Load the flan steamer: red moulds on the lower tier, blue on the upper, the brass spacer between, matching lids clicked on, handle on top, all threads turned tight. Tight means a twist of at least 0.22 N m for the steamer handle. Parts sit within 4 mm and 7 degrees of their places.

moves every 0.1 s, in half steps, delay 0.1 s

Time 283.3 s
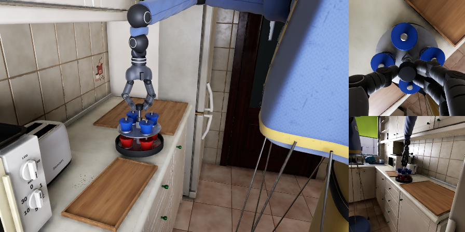C522 R467595497500600500597500526026t500474676i515522678m485522678e532476576

R503498497500602500500e504518505
R504498499502600499500
R503498497502598499500
R503498497500600500500
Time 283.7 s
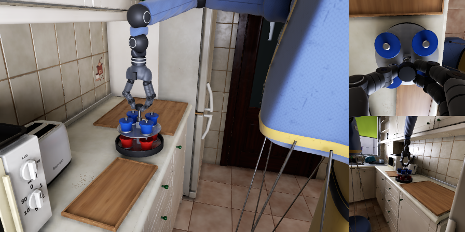C522 R467595497500600500585500447026t500474676i515522678m485522678e533479577

R504498499500600500500e506518506
R504498499499598498500m500493498
R503498497499598498500e499500498
R503498497500594500500e499478496
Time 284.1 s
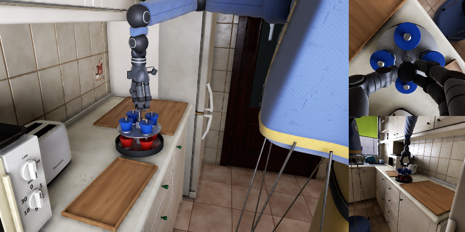C522 R467595498500600499538499407026t500474676i515522678m485522678e533482578

R505498496500592500500
R505498496500594500500
R505498496500598500500e504518505
R505498496500598500500
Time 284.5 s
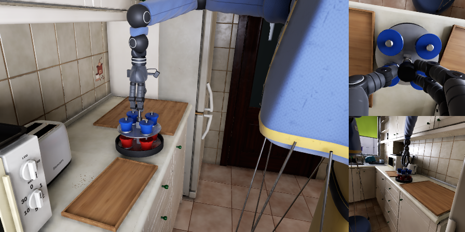C522 R467595498500600500462500407026t500474676i515522678m485522678e533481578

R504498494499596498500e500506500
R504498494499594498500e499486498
R504498494500592500500e499484496
R502498495500592500500
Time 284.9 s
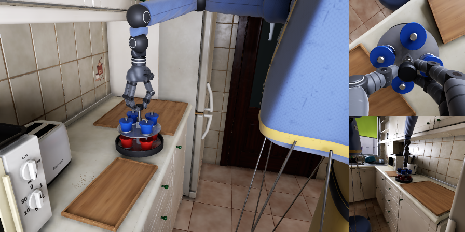C522 R467595498500600500412500452026t500474676i515522678m485522678e533479577

R502498495500594500500
R502498495500590500500e500508500
R502498495500576500500e499472496
R502498495500554500500e497454492
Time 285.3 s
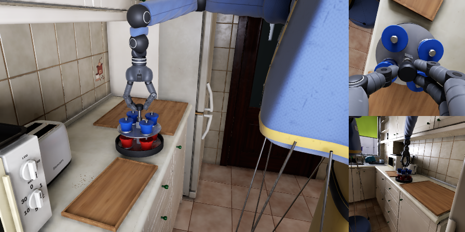C522 R467595498500600500400500507026t500474676i515522678m485522678e533479577

R502498495500528500500
hold
hold
Rt500509498i500492498e499494498
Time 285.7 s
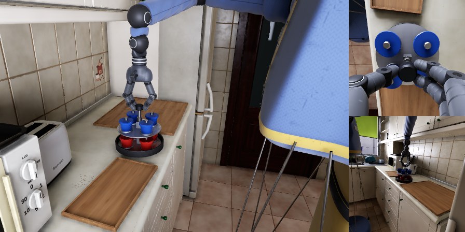C522 R468595498500600500403500525026t500474676i515522678m485522678e532475576

R502498495500494500500t500504499i500497499m500497499e499480496
R501498496500476500500t500499500i500501500m500501500e497466492
R501498496500454500500t500498500i500502500m500502500
R501498496500428500500t500497500i500503500m500503500e497478492
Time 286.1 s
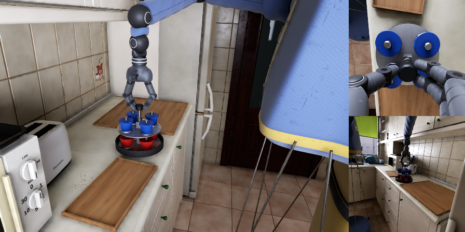C522 R468595497500600500400500509029t500473676i515524678m485524678e531469574

R501498497500410500500t500496500i500504500m500504500
R499496498500404500500i500503500
R501496497500400500500t500498500i500503500m500503500e498484494
R501496497500402500500t500501500i500502500m500503500
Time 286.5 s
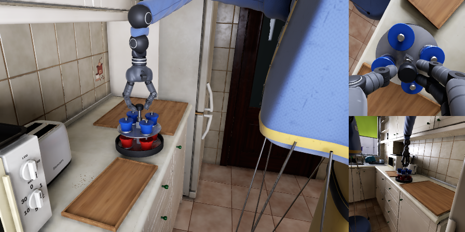C522 R467595497500600500412500452036t500469676i515527678m485527678e531465573

R501498497500406500500t500501500i500502500m500502500e500500500
R501498497500408500500t500500501
R499498498500406500500
R499498498500402500500t500499500e497482492
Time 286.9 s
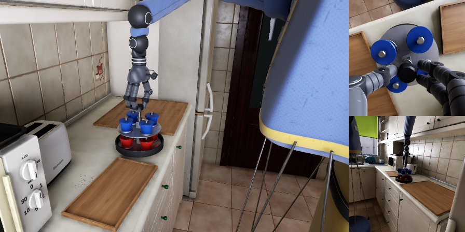C522 R468595498500600500462500407037t500470677i515529678m485530678e531463572

R499496496501400502500
R501496496501400502500e496476489
R501496496500400500500
R501496497500402500500
